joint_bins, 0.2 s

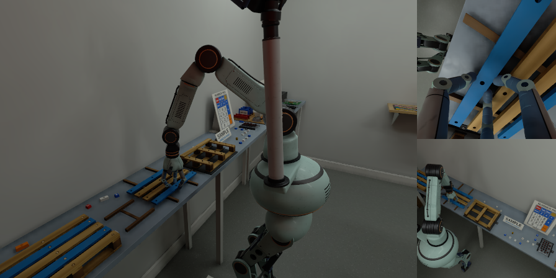R joints -31 38 113 -9 22 37, 372 238 823, 0 1 -100, 100 3 1, 31, tips 0 -29 147, 16 13 144, -16 12 144. Torso joints 291. Base. Camera -295 965 1433, 51 -78 -37, -84 -54 -2

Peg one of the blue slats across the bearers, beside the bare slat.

131 121 131 130 131 123 27 128 128 128 128 128 128 129 128 128 128 128 128 128
